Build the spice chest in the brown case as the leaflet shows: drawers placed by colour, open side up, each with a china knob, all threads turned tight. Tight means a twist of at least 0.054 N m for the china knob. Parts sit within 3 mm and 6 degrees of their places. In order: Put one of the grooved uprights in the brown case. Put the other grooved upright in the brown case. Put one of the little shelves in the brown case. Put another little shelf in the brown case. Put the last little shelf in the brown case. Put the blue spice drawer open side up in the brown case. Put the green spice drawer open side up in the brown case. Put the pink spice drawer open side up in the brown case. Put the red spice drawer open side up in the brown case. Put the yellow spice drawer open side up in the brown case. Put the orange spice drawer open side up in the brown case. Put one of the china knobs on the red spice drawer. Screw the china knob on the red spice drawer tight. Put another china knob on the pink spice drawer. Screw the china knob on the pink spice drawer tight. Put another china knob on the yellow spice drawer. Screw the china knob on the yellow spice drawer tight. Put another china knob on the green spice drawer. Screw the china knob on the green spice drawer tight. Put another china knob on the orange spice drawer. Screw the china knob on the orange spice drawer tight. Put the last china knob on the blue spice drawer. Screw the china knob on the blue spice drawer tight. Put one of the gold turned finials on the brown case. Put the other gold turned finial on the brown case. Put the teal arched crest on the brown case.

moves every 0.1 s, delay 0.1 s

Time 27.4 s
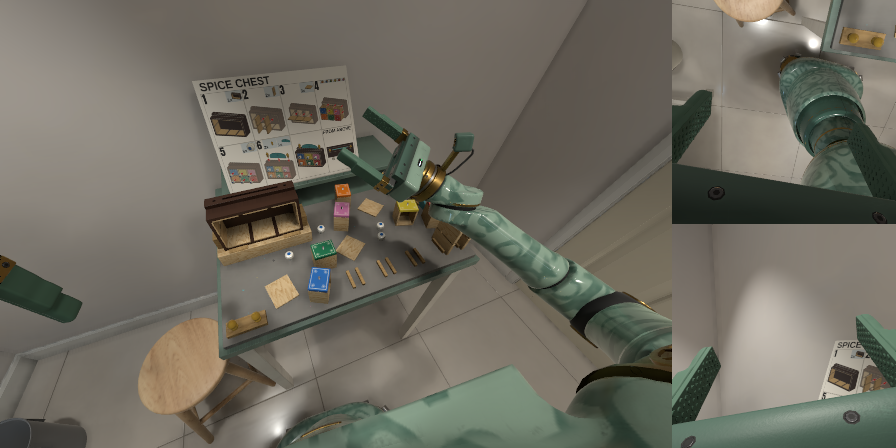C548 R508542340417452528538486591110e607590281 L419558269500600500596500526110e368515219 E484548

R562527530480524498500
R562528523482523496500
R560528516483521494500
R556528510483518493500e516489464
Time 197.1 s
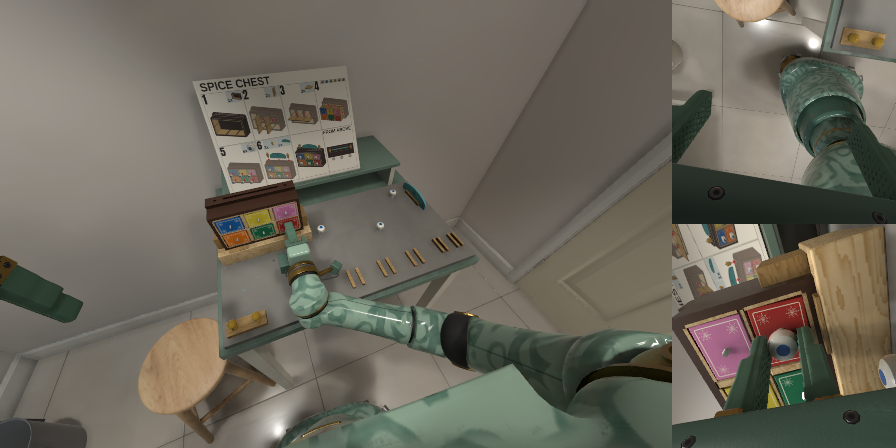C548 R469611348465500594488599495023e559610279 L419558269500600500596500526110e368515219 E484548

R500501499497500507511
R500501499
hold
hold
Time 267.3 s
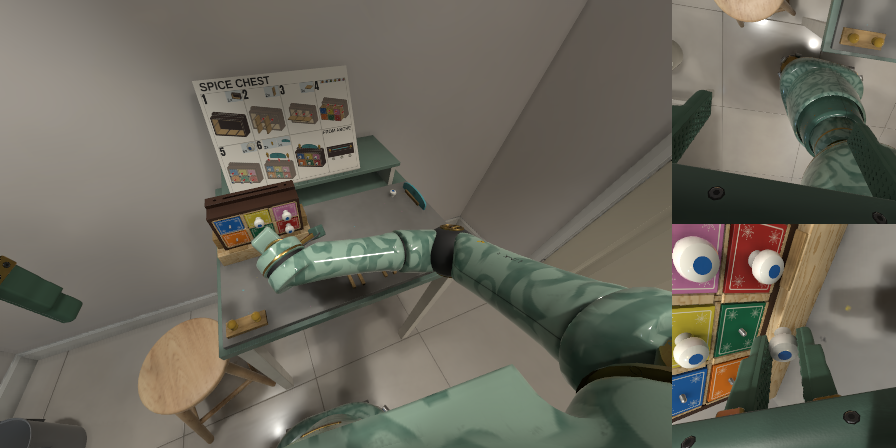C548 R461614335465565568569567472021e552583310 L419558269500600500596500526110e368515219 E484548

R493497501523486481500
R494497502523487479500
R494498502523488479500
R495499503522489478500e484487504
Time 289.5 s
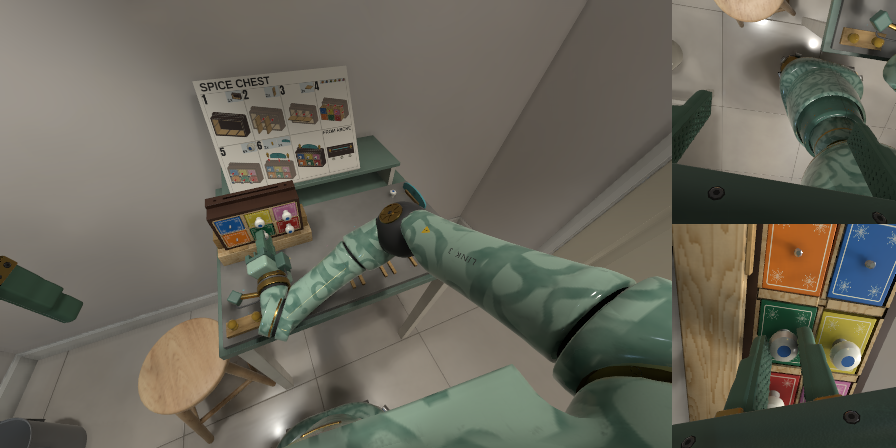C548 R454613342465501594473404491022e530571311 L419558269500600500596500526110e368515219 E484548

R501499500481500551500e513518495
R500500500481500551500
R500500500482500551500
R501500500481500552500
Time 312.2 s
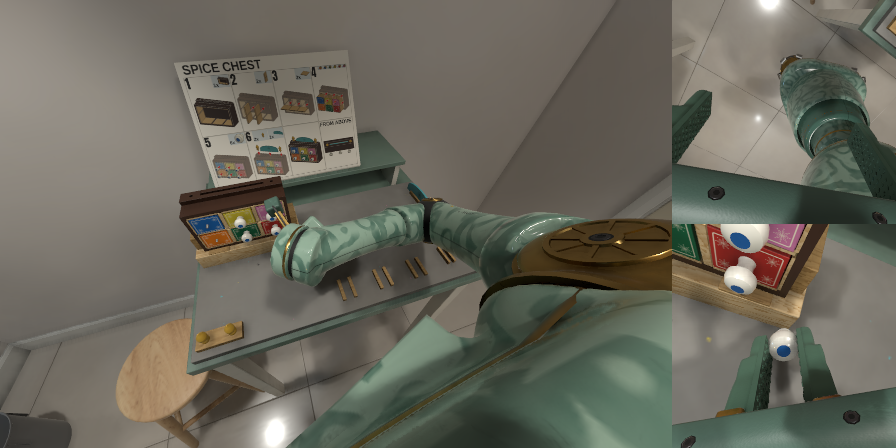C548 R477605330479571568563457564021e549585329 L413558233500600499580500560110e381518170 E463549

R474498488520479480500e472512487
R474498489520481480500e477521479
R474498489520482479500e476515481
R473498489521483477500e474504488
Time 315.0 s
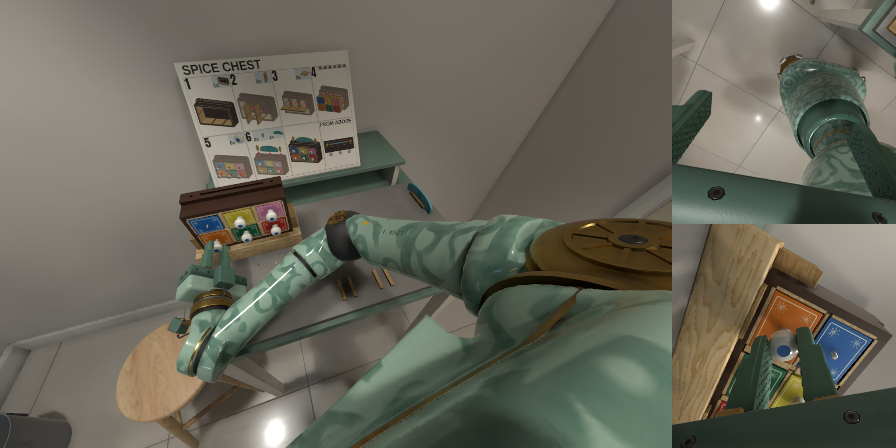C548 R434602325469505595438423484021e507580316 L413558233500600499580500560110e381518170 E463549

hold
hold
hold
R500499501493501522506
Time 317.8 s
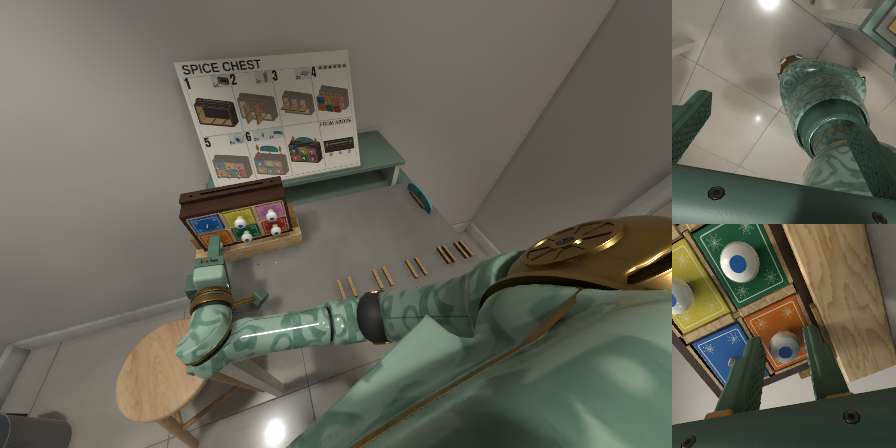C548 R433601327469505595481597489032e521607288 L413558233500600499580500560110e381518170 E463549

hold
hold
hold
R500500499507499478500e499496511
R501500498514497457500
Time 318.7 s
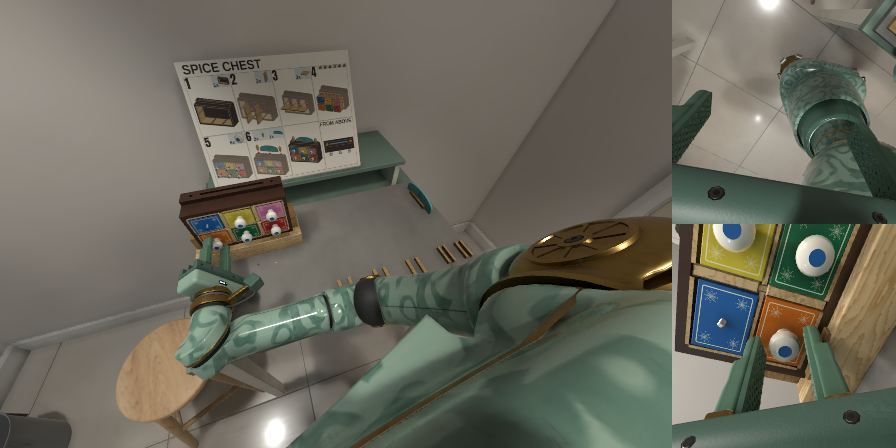C548 R433601326469505595548587511032e519604295 L413558233500600499580500560110e382518170 E463549

R501499500516498449500
R501500500516497449500
R500500500516497448500e494487517
R500499500517497448500
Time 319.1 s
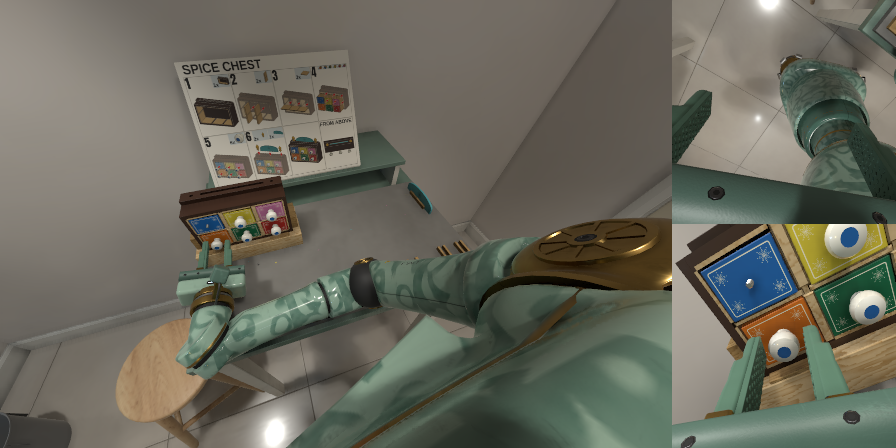C548 R433602326469505595594515530032e517600302 L413558233500600499580500560110e382518170 E463549

R500499500517498448500
R500500500517498448500
R500500500516498448500e492484513
R501500500516498448500
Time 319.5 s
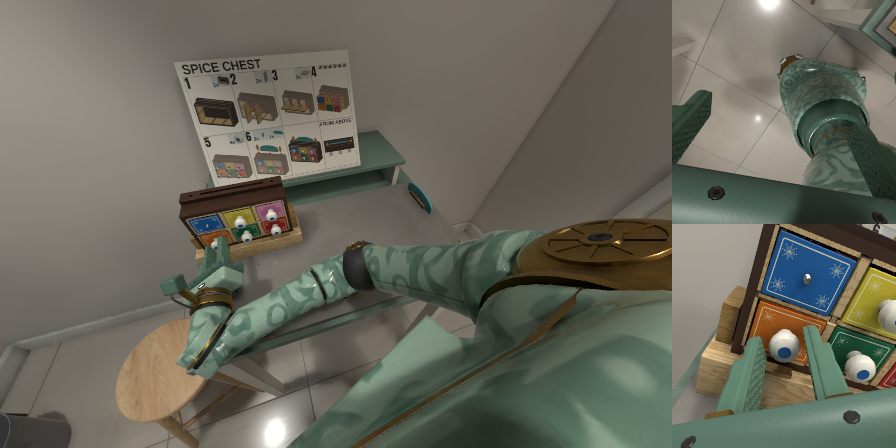C548 R433602326469505595574439527032e514594308 L413558233500600499580500560110e382518170 E463549

R500499500516497448500
R500499500516497448500
R500499500517498448500
R500500499516498449500
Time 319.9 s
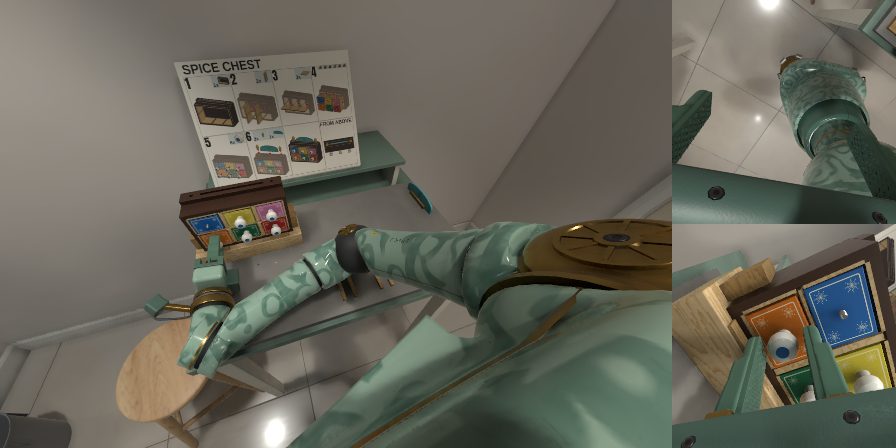C548 R433602326469505595508401508032e511587313 L413558233500600499580500560110e382518170 E463549

R500500499516498448500e489481508
R500499500515497452500
R500499500510498470500
R501499500503500489496
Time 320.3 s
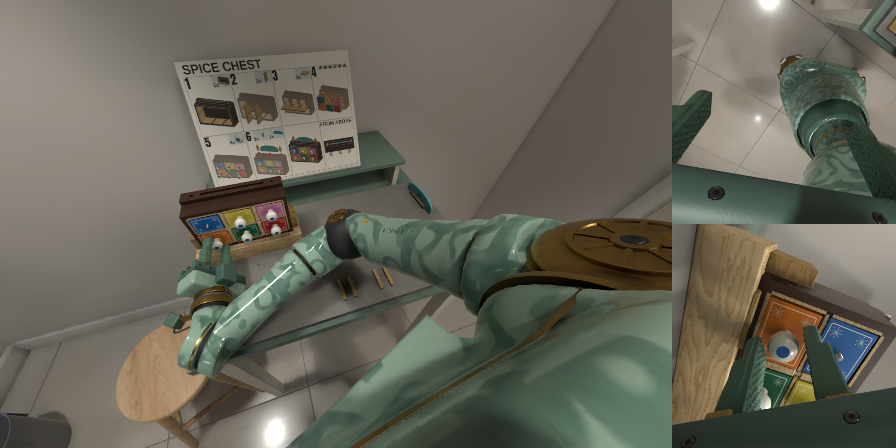C548 R433602327469505595441421484032e507580316 L413558233500600499580500560110e382518170 E463549

hold
R500500500500500500496
R500500499
R500499499500500500496
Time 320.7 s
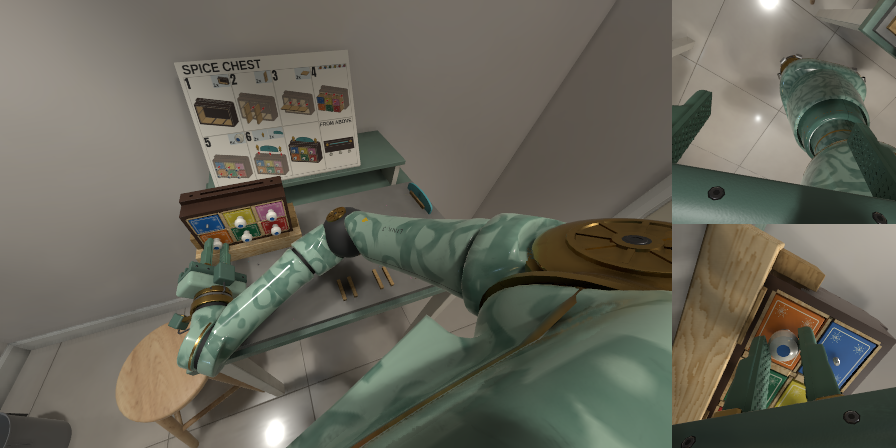C548 R434602327469505595438424484024e506579316 L413558233500600499580500560110e382518170 E463549

hold
R500499500499500504500
R501499500493501522500
R501500500487502541496
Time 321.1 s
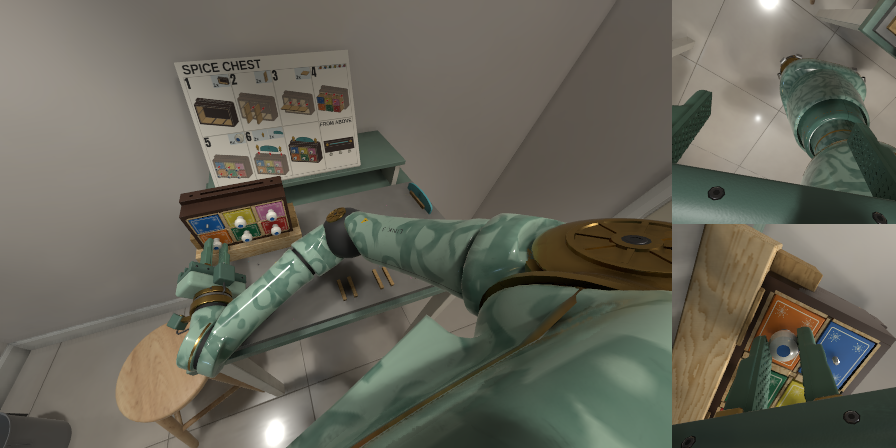C548 R433602326469505595442420485022e506579316 L413558233500600499580500560110e382518170 E463549

R501500500484503550500
R501500500483503552500
R501500500483502552500
R501500500483502552500
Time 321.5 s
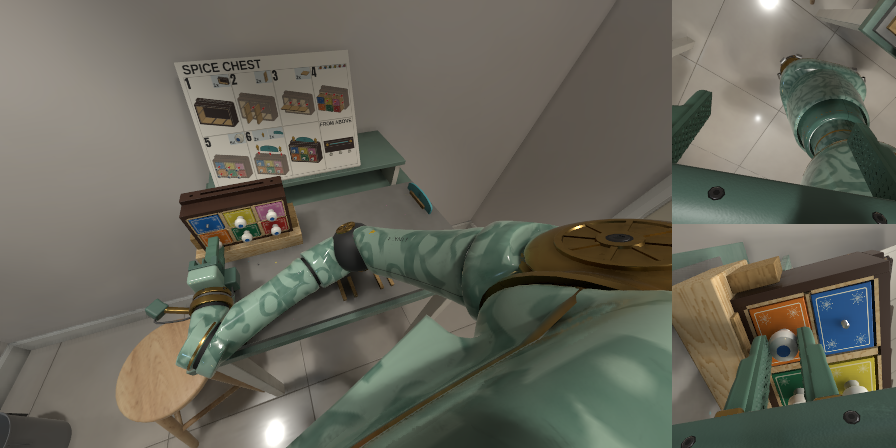C548 R433602326469505595511401509022e510586313 L413558233500600499580500560110e382518170 E463549

R501500500483502552500e508513491
R500500500483503551500
R500500500483503552500
R500500500484503552500
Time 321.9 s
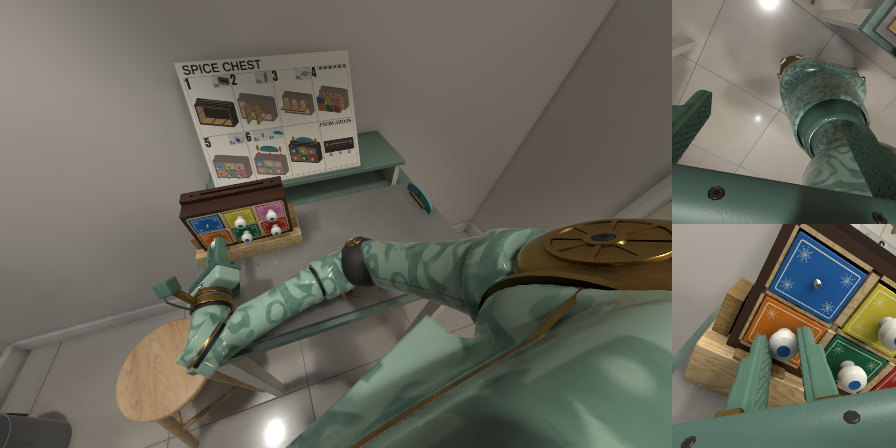C548 R433602327469506595576441528022e514593309 L413558233500600499580500560110e381518170 E463549

R501499500484502552500e507513489
R501499500484502551500
R501499500484503552500
R501499500484504552500
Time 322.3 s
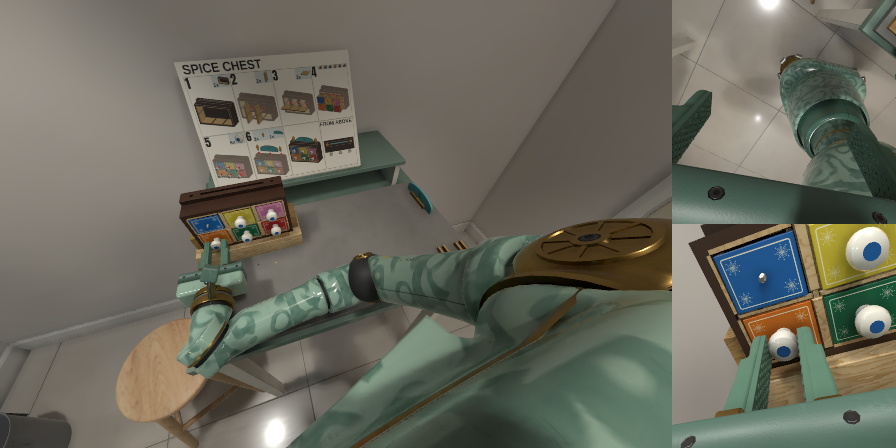C548 R433602326468505595594517531022e517598304 L413558233500600499580500560110e382518170 E463549

R501500500483504552500e504510485
R501500500483503552500
R501500500483503552500
R501500500483503552500
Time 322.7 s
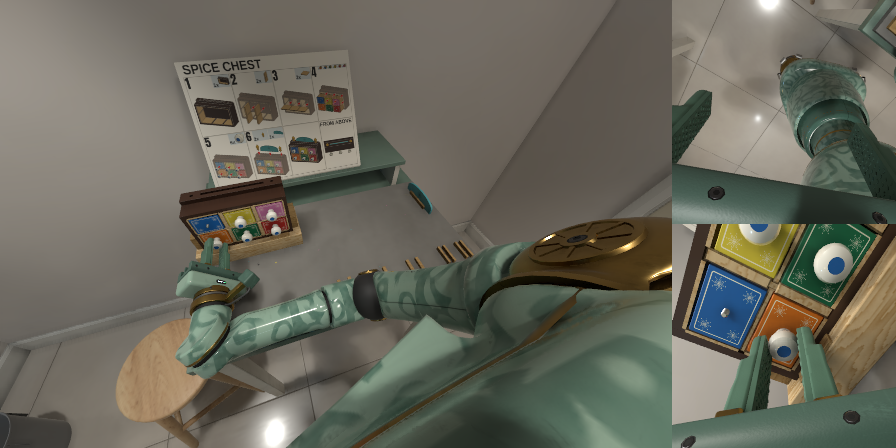C548 R433601327469505595561577516022e519603297 L413558233500600499580500560110e382518170 E463549

R500500500483503551500e503508483
R500500500484502548500
R500500500490501530500
R500500500495501511510
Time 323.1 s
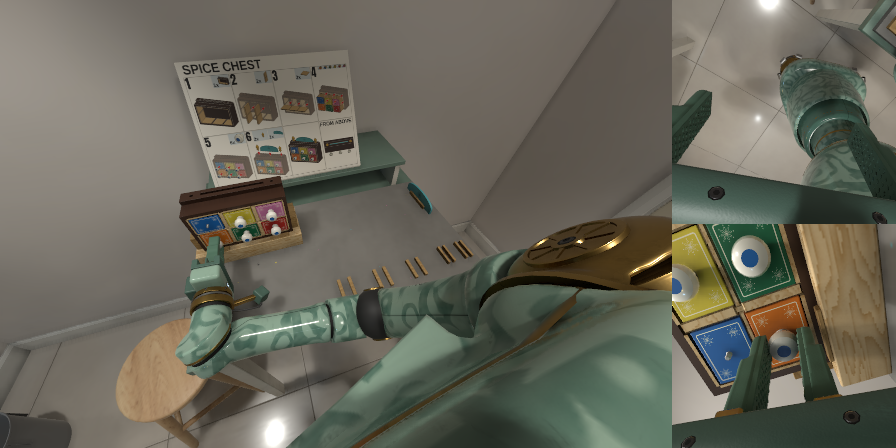C548 R433601327469504595486599491022e521607290 L413558233500600499580500560110e382518170 E463549

R500500500498500502509
hold
hold
hold
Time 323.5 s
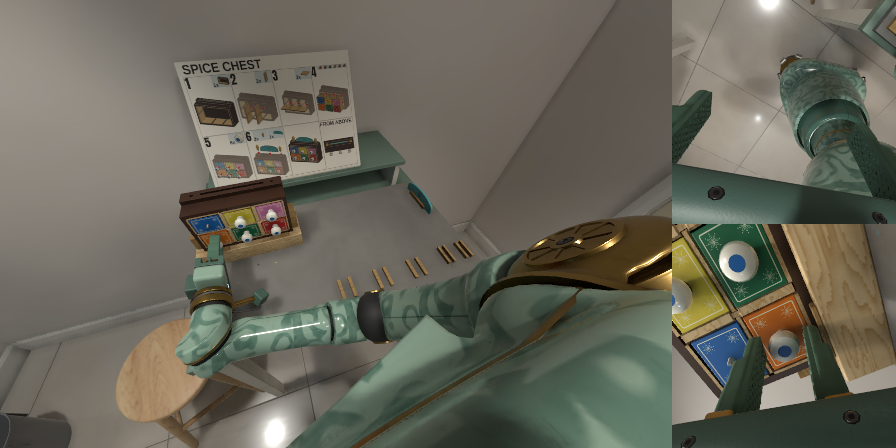C548 R433601327469505595481598488031e521607289 L413558233500600499580500560110e382518170 E463549

hold
R500499500507499479500
R501499499514498457500e497493515
R501500500517498448500
R500500500517498448500
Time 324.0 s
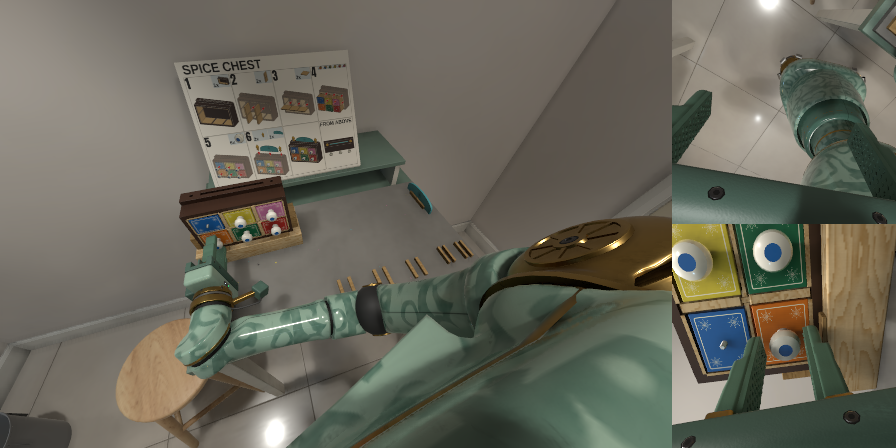C548 R433601327469505595521598502031e520606292 L413558233500600499580500560110e382518170 E463549

R500500500517497448500e495490518
R500499500516497449500
R501499501517498448500
R501500500517498448500
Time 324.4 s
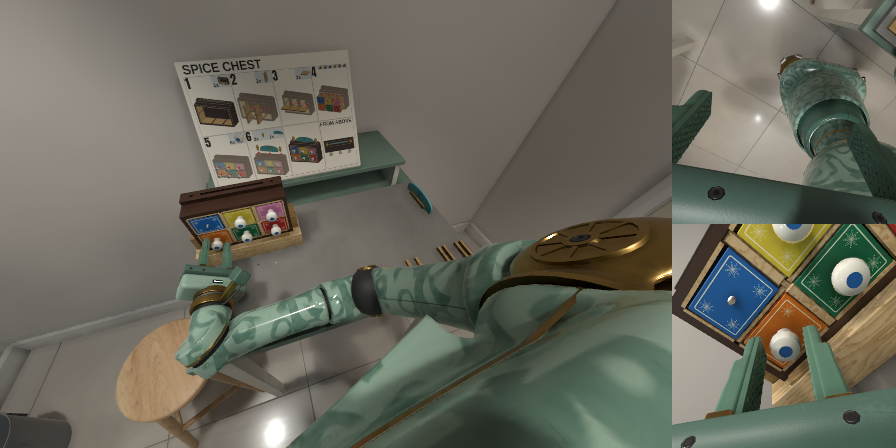C548 R433601327469505595582552524031e518602299 L413558233500600499580500560110e382518170 E463549

R500500500516497449500e494487516
R500499500516497448500
R500499500517498448500
R500500500517498448500
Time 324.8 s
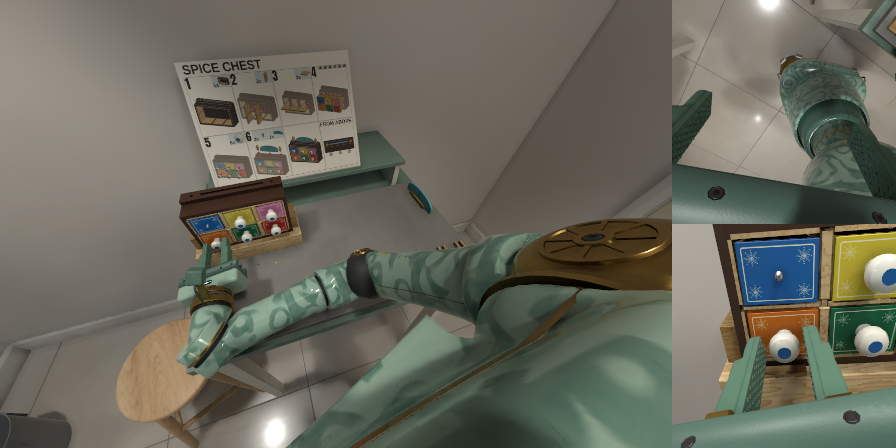C548 R433602327469505595591474531031e516597305 L413558233500600499580500560110e382518170 E463549

R500499500516498449500e492484514
R501499500516497448500
R501499500516497448500
R500500499516498449500
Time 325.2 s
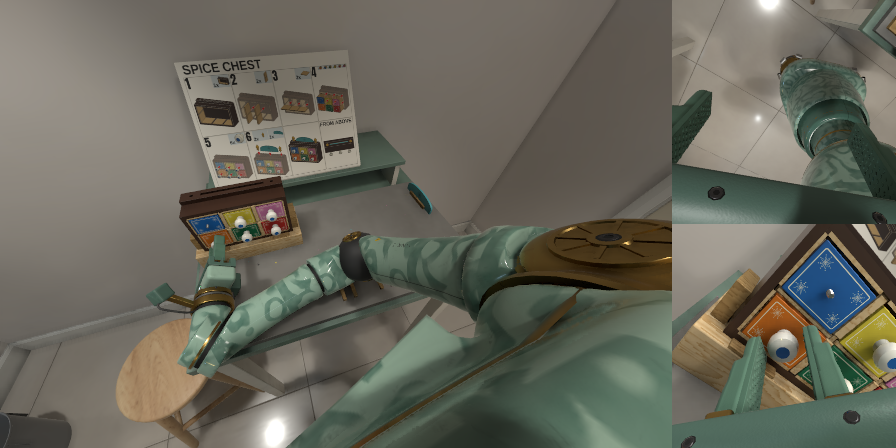C548 R433602327469505595544412519031e513591311 L413558233500600499580500560110e382518170 E463549

R500500499517498449500
R500499500517498448500
R500499500516498448500e489481509
R500500500514498452500
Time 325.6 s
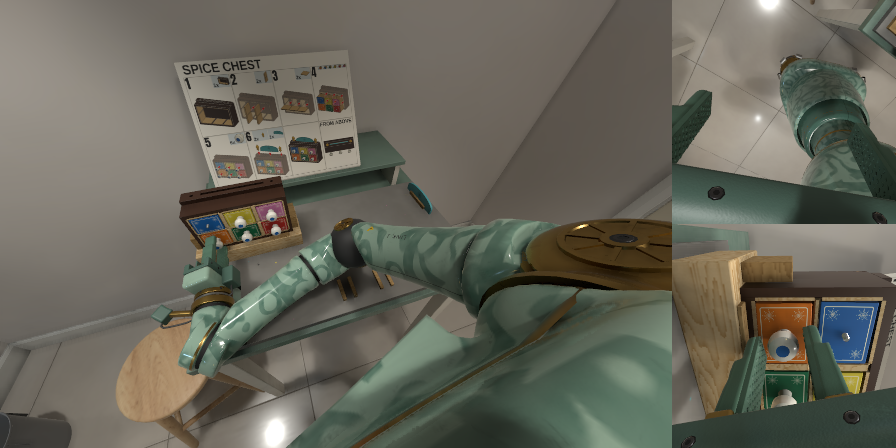C548 R433602327469504595470405495031e509585314 L413558233500600499580500560110e382518170 E463549

R500499500509499470500
R500499500503500489496
hold
R500500499500500501496
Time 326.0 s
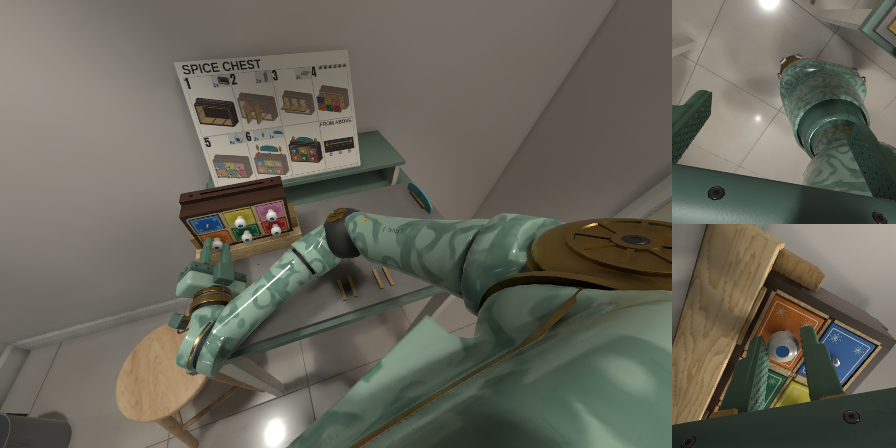C548 R433602327469505595437424484027e506579316 L413558233500600499580500560110e382518170 E463549

hold
R501499500500500501496
R501499500
R500499500499500503496
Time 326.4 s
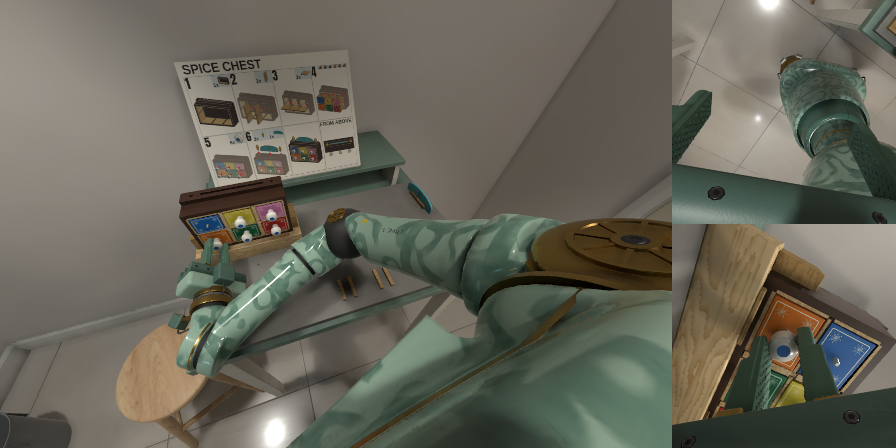C548 R434602327469505595438423484022e506580316 L413558233500600499580500560110e382518170 E463549

R500500500493501521500
R500500500487502541500
R501500500484502550500
R501499500483502552500
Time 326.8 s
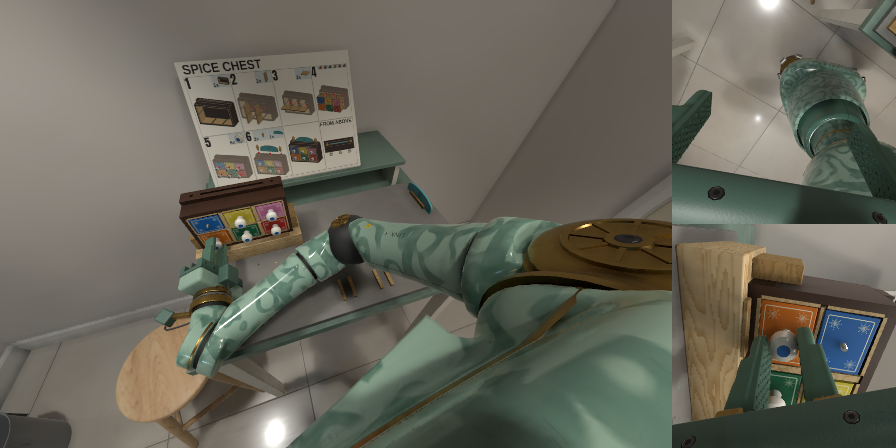C548 R433602327469505595473404496022e508583315 L413558233500600499580500560110e382518170 E463549

R501500500483502552500
R501500500483503552500e508514491
R501500500484503551500
R500499500484503552500
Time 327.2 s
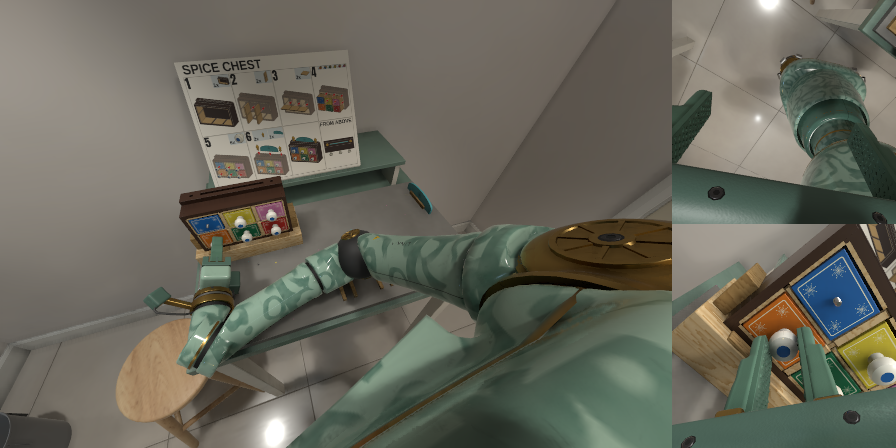C548 R433602327469506595547414520022e512590311 L413558233500600499580500560110e382518170 E463549

R501499500484503552500
R501499500484503552500
R501500500484503552500e507512488
R501500500484503552500
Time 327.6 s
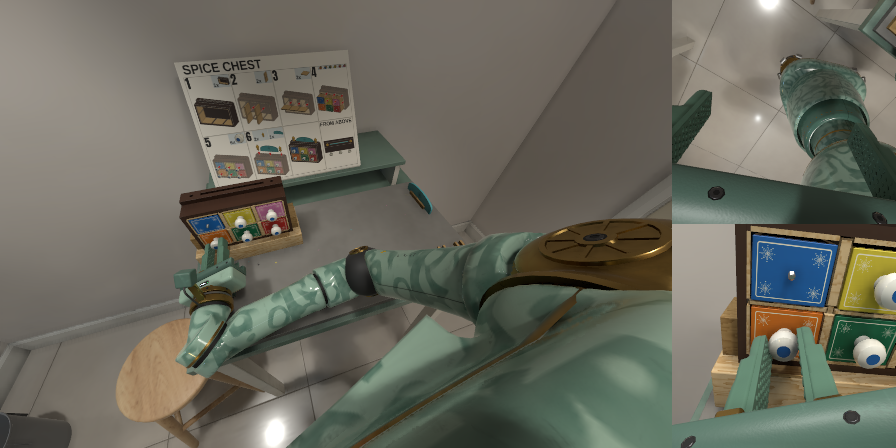C548 R433602327469505595592478531022e516596306 L413558233500600499580500560110e382518170 E463549

R501499500483503551500
R501499500483503551500
R501500500483503552500e505511485
R501500500483503552500
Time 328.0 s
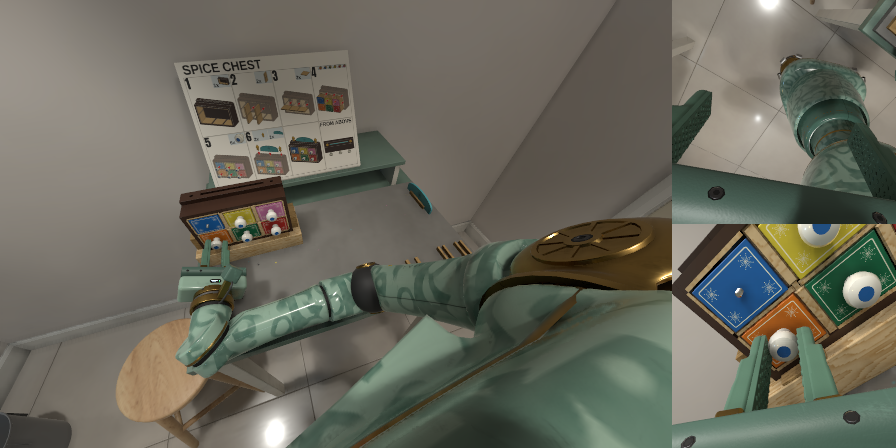C548 R433601327468505595580555524022e518601300 L413558233500600499580500560110e382518170 E463549

R501500500483503552500
R501500500483503552500
R500500500483503551500e502507484
R500500500484503548500
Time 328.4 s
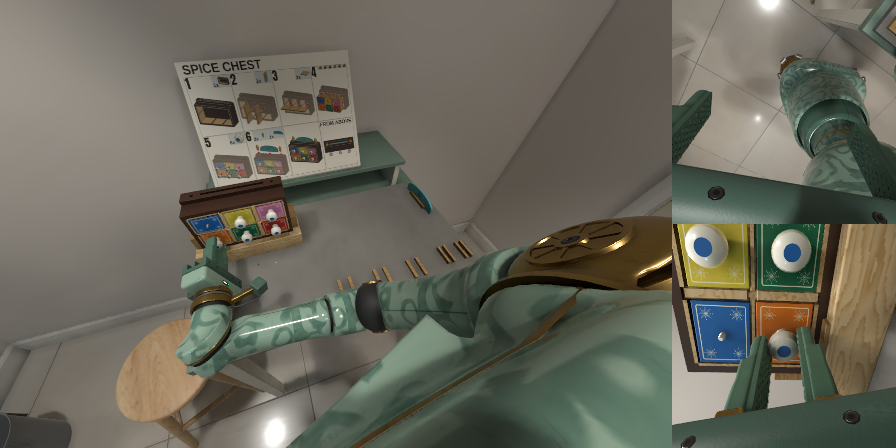C548 R433601327469504595518598501022e520606293 L413558233500600499580500560110e382518170 E463549

R500500500489502530500
R500500500495500511510
R500500500499499501509
R500500500500500500500
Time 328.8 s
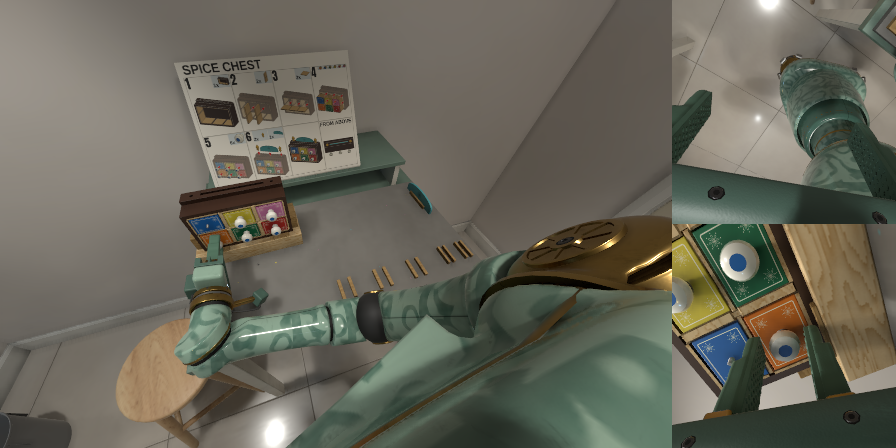C548 R433601327469505595481598488032e521607288 L413558233500600499580500560110e382518170 E463549

hold
hold
hold
R501499499507499478500
